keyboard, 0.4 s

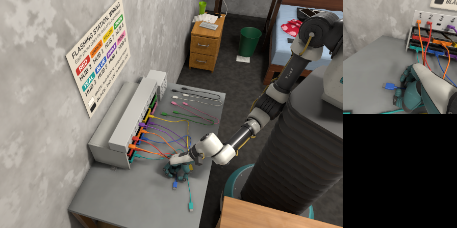R 14 966 468, -16 88 -45, -94 0 34, 11, tips 18 29 106, 18 65 108, 6 44 74, -10 40 66, -21 39 59. Base. Camera 1768, 0 76 65, 100 0 0

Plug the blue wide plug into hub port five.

> d4 r1 s7 i2 q9 l1 x1
